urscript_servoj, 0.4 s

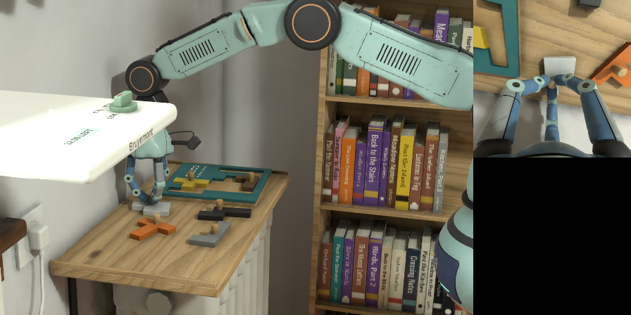R joints 14 52 56 3 63 -74, 621 -154 870, 0 1 -100, 51 86 1, 8, tips 0 -12 146, 11 6 146, -11 6 146. Torso joints 255. Camera 446 1364 1443, 0 -95 -31, -100 0 1
servoj([0.2390, 0.9143, 0.9857, 0.0487, 1.0930, -1.2966])
rq_move(240)
set_thumb([0.000, -0.012, 0.146])
set_index([0.011, 0.006, 0.146])
set_middle([-0.011, 0.006, 0.146])
set_torso([0.255])

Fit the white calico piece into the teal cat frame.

servoj([0.2395, 0.9018, 0.9838, 0.0484, 1.1074, -1.2963])
rq_move(255)
set_thumb([0.000, -0.002, 0.140])
set_index([-0.003, -0.001, 0.138])
set_middle([0.002, -0.002, 0.138])
